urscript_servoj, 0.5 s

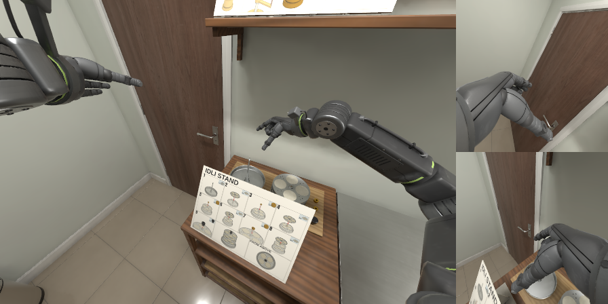R joints 62 66 -47 118 73 -56 69, 534 -191 1318, 13 64 -75, 99 -12 6, 61, tips 13 -11 103, 13 89 104, 6 37 63, -8 34 56, -18 33 50. L joints 133 56 -94 131 58 -81 152, 497 148 1523, 73 -56 -39, -62 -78 -3, 81, tips 13 10 103, 18 -89 104, 3 -89 105, -11 -90 102, -24 -88 86. Torso joints 927. Base. Head -9 40. Camera 138 -14 1607, 76 -12 -64, -16 -99 0
servoj([1.0850, 1.1586, -0.8178, 2.0621, 1.2797, -0.9837, 1.2123]) # right
rq_move(62) # right
set_thumb([0.013, -0.011, 0.103]) # right
set_index([0.013, 0.089, 0.104]) # right
set_middle([0.006, 0.037, 0.063]) # right
set_ring([-0.008, 0.034, 0.056]) # right
set_little([-0.018, 0.033, 0.050]) # right
servoj([2.3215, 0.9745, -1.6351, 2.2781, 1.0131, -1.4158, 2.6606]) # left
rq_move(0) # left
set_thumb([0.013, 0.010, 0.103]) # left
set_index([0.018, -0.089, 0.104]) # left
set_middle([0.003, -0.089, 0.105]) # left
set_ring([-0.011, -0.090, 0.102]) # left
set_little([-0.024, -0.088, 0.086]) # left
set_torso([0.927])
set_base([0.000, 0.000, 0.0000])
set_head([-0.1597, 0.6966])

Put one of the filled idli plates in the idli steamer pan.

servoj([1.4829, 1.2272, -1.5182, 1.9728, 1.2236, -0.9466, 1.0856]) # right
set_thumb([0.013, -0.010, 0.103]) # right
set_little([-0.018, 0.033, 0.051]) # right
servoj([2.3232, 0.9742, -1.6341, 2.2762, 1.0163, -1.4153, 2.6586]) # left
set_torso([0.926])
set_base([0.000, 0.000, 0.0003])
